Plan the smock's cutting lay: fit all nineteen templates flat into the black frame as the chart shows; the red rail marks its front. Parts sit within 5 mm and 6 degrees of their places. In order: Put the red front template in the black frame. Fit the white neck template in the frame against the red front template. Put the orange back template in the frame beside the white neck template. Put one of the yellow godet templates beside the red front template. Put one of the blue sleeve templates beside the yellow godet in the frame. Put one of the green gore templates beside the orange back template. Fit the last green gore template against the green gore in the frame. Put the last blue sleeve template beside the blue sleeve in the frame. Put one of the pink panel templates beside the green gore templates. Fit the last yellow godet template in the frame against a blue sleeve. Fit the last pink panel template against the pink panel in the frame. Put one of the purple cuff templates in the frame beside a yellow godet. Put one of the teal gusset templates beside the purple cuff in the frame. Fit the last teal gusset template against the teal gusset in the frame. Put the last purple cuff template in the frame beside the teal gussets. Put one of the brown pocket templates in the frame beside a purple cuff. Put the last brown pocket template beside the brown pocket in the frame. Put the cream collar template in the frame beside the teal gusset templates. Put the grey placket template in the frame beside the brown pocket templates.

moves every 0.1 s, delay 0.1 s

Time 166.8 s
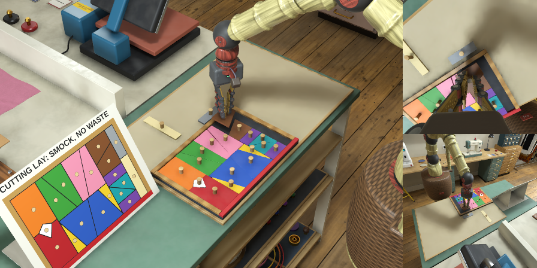C544 R513815608499600500594501534013e587685565

R501515499
R501510500
R502506500
R502504499
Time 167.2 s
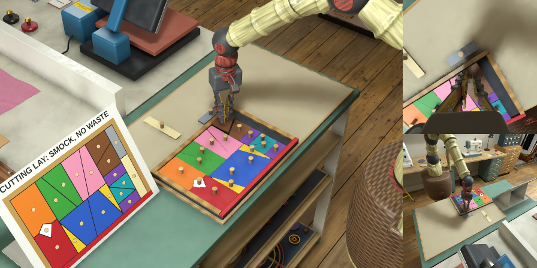C544 R513821608500600500594500534013e585687566

R501501498
R501500496
R501500497
R501501499
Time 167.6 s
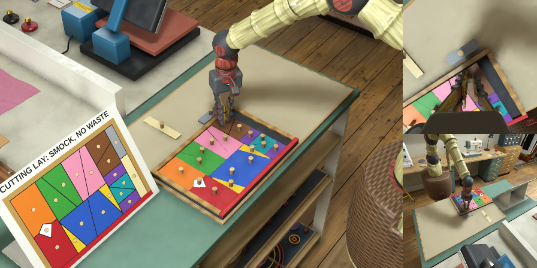C544 R513822607499600500594501534013e584688566

hold
hold
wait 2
R502498501500500500512
hold
